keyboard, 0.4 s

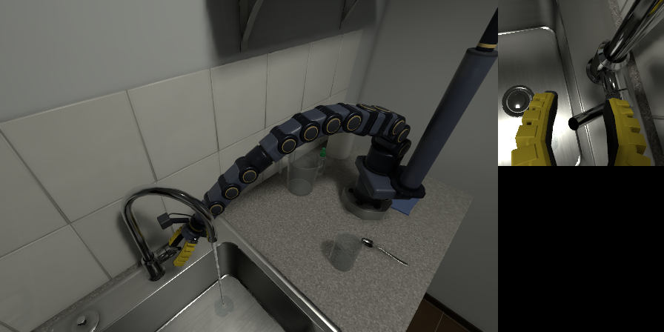R -189 564 350, -59 76 -27, -42 0 91, 41. Camera 683, 0 63 78, 100 0 0

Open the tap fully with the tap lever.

> d2 f4 s3 x3
